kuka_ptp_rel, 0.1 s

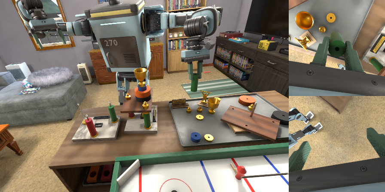R joints 110 66 -67 123 110 -98 0, 361 -266 1200, 13 22 -97, 88 -47 1, 110. L joints 104 87 -94 113 80 -80 -131, 400 490 1026, 19 8 -98, 37 -93 0, 29. Torso joints 498. Base. Camera 1020 423 1301, -82 -25 -52, -23 97 -10

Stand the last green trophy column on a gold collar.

L: PTP_REL {A1 0.28, A2 -3.49, A3 1.00, A4 -0.98, A5 0.66, A6 -1.18, A7 0.17}
L: GRIP(26.7)
